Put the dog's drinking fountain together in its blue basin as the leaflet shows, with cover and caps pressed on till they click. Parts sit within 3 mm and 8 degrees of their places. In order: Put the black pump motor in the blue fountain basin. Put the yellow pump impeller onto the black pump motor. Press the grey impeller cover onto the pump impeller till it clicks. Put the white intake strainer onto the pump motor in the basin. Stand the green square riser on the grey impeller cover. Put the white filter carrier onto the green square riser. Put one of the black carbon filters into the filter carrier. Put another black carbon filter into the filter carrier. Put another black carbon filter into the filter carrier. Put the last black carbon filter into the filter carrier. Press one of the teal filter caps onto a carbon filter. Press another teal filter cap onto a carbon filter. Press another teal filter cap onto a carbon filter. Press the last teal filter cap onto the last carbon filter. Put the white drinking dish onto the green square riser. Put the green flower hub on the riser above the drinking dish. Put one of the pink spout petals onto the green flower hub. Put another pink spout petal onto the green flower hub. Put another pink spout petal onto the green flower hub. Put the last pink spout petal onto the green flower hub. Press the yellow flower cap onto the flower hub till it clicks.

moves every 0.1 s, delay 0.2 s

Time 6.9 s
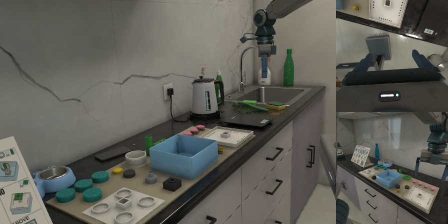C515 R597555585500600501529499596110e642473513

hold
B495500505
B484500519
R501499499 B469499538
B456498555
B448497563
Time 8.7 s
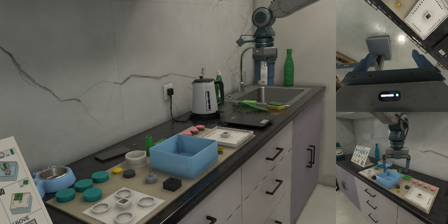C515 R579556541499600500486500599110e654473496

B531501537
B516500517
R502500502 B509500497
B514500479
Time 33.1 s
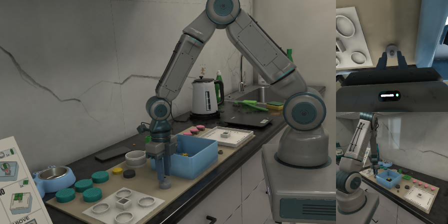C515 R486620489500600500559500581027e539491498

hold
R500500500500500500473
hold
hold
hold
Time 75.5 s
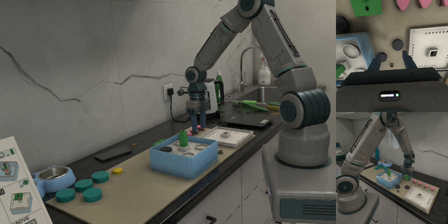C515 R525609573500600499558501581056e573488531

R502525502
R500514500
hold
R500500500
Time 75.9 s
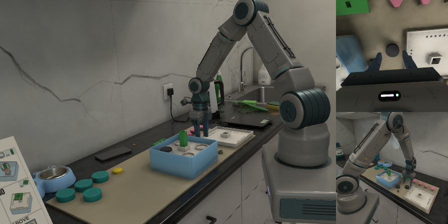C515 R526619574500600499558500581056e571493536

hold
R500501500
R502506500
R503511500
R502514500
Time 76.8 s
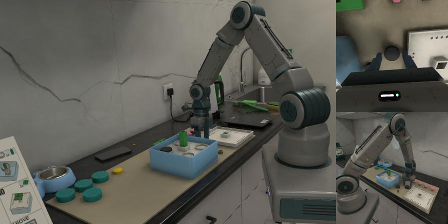C515 R527625574500600500558500581056e569496539

R500499500500500500475
hold
hold
hold
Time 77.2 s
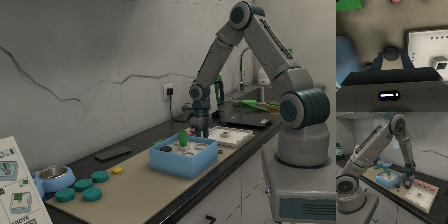C515 R527625575500600500558500581042e569496540

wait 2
R500488500
R500474499
R500460499
R499453497
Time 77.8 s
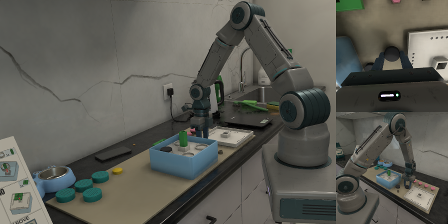C515 R527623575500600500558500581042e569495539

R495456483
R491464467
R488473456
R486479452e504484469
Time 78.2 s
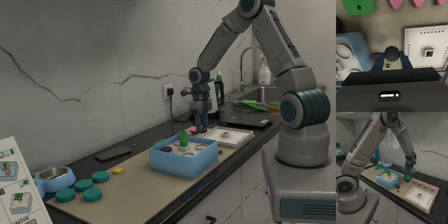C515 R526603570500600500558500581042e575484525

R486482450e504486470
R486481449e503487469
R485481449500500500500e504489469
R486481450e504491471
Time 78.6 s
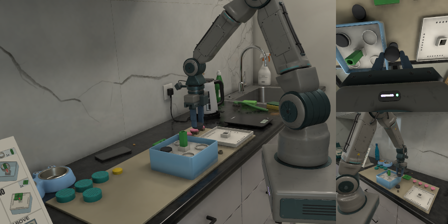C515 R520595552500600500558500581042e576479514

R486481450
R486482451
R486485452
R487490457
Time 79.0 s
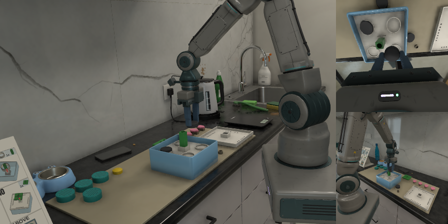C515 R513587530500600500558500581042e577474501

R492507471
R496525487
R499535497
R500535500500500500500
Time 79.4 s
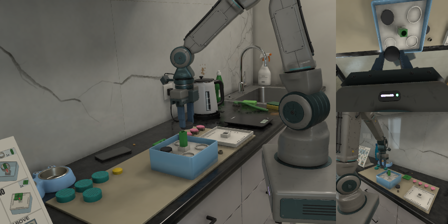C515 R508584513500600500558500581042e577473495

R500531499
R500525500
R500514500
hold
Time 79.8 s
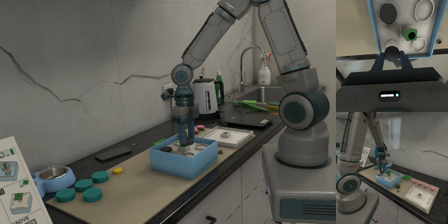C515 R508598512500600500558500581042e569477502

hold
hold
R500500500
hold
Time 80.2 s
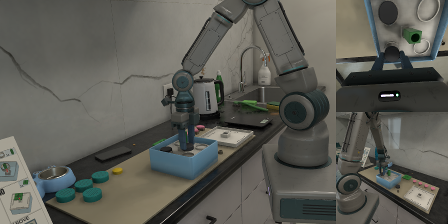C515 R508602512500600500558500581042e567478504

hold
R500509500
R500517499
R500516499e489507510
R500510500
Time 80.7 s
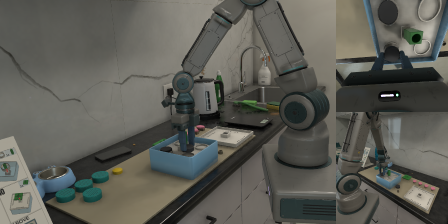C515 R508604512500600500558500581042e566478504

R501507501
R500506500
hold
R500501500
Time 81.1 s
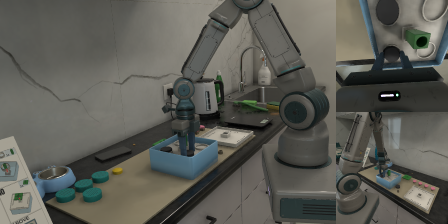C515 R508609512500600500558500581042e562480507

hold
hold
R500501500500500500511
hold
hold
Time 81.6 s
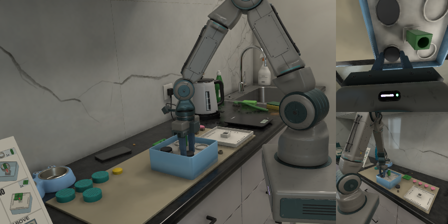C515 R507609512500600500558500581043e562481508

hold
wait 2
R500487500
R500473500
R500459500
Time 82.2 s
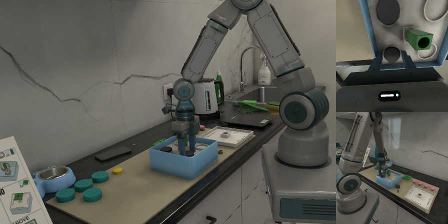C515 R507608512500600500558500581053e563480507

R497454504
R487463516
R477479530500500499503
R469497541
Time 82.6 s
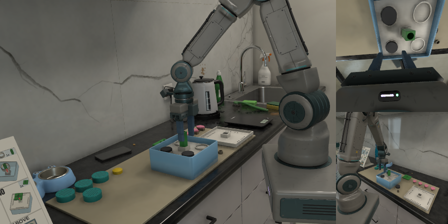C515 R506590514499600500558500581053e572475501

R467508545
R467513545
R467514544500500501500
R469517542e476527533
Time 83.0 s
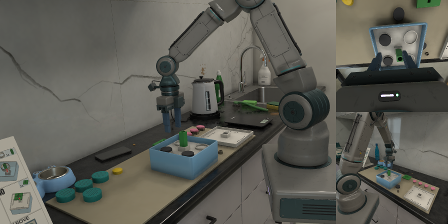C515 R494591530501600500558500581056e565480510

R473520538
R481526527
R489532514
R495535505
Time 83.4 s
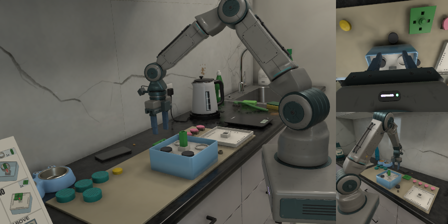C515 R483599548500600499559500581056e555491524

R499536502
R500532500
R500526499
R500514499
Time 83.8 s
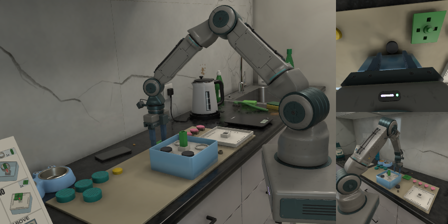C515 R481614550500600500558500581056e548499529

hold
hold
hold
hold
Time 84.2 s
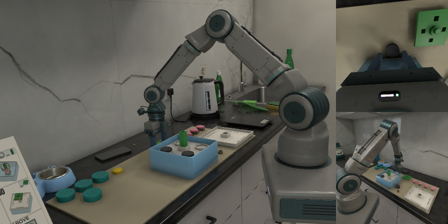C515 R481619550500600500558500581056e545502530

R500507501
R501513501
R501515501
R500512500
R500507500
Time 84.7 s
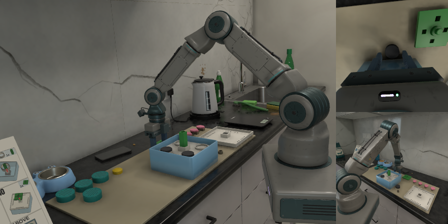C515 R481621550500600500558500581056e544504531

hold
hold
R500500500500500500475
hold
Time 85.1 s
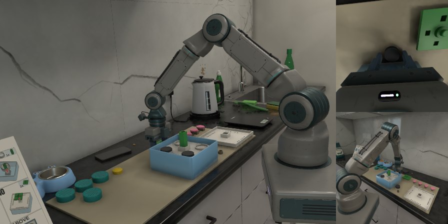C515 R481625550500600500558500581056e543505532

hold
hold
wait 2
R500487500
R500473500e512487497
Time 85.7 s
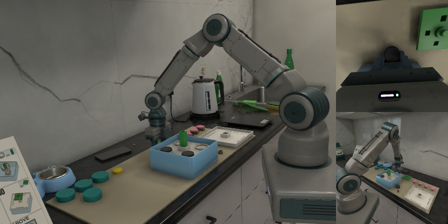C515 R481625550500600500558500581042e543505532

R500458499
R501450500
R500444500
R503445499
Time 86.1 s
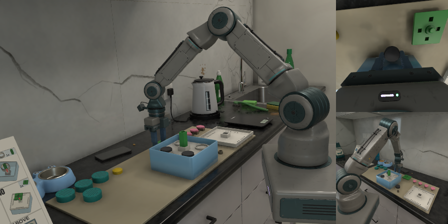C515 R481612550500600500558500581042e547500530

R515455493
R529468487
R542483481
R550494479
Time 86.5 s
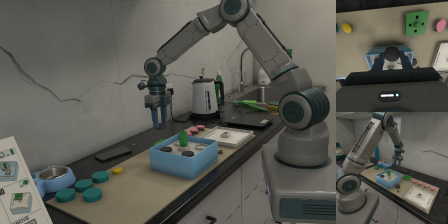C515 R487590547500600500558500581042e560487520

R553499478e535478474
R552499477e534480472
R550501478
R544506480
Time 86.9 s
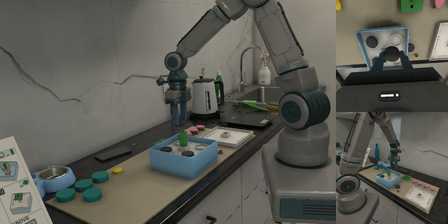C515 R506588539499600500558500581042e571479512

R529518487
R513529495
R503531499
R501526500
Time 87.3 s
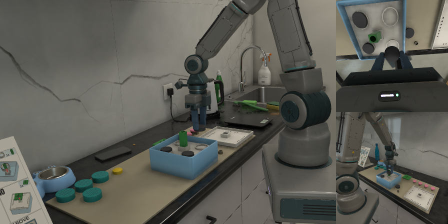C515 R521593531500600500558500581042e580474502

R501514499
R500505500
hold
hold
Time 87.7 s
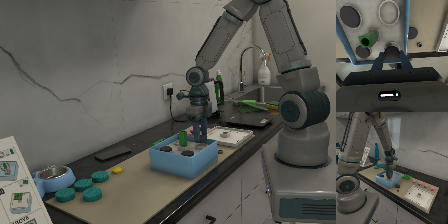C515 R522602531500600500558500581042e575477508

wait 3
R501508500
R501516500
R501516501500501500500
R500510501
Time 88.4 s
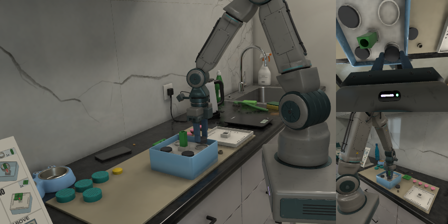C515 R522604531500600500558500581042e574477509

R500507499500500500500
R499506499
hold
hold
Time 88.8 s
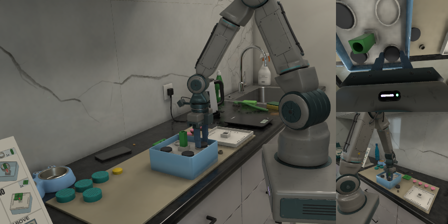C515 R522609531500600500559500581042e571479512

R500500500500500500511
hold
hold
hold
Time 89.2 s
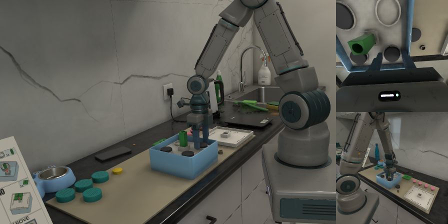C515 R522609531500600500559500581053e571479513

R501489502500497500500
R502479506500492500500
R503480514500481500500
R505489521500469500503e514500510
R505494527500463500500
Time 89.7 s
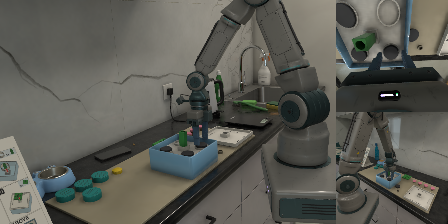C515 R522604533500600500551500586053e575477510

R507495528500462500500
R506496526499461500500
R505499525499462500500
R504509522500469500500
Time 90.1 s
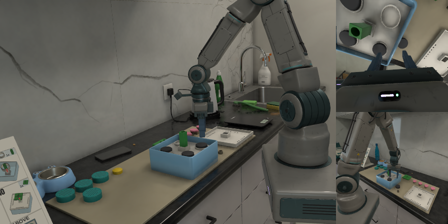C515 R525601543500600500508500600056e579478515

R504521516500478500503
R502530508500488500500
R501533503
R500531500
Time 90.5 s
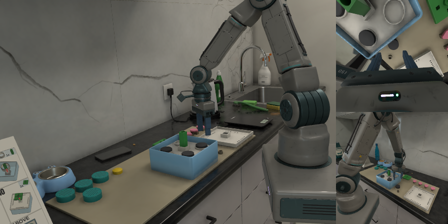C515 R527605552500600500463501593059e581482525

R500525500
R500514499
R500504499
hold
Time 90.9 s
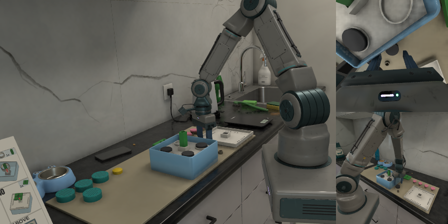C515 R527618553500600499459501591059e576488533

hold
R500506500500500500495e499504505
R499512500e496507508
R499515500
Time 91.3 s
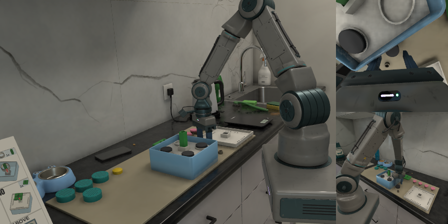C515 R527619552500600500460500591059e575489534

R499513500
hold
R500502500
hold
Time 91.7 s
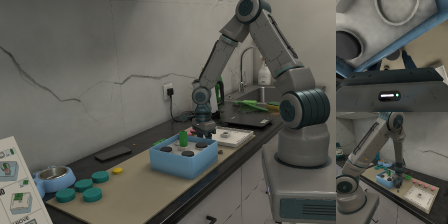C515 R527624552500600500459501591054e573492536

R500500500500500501477
R500500500
hold
hold
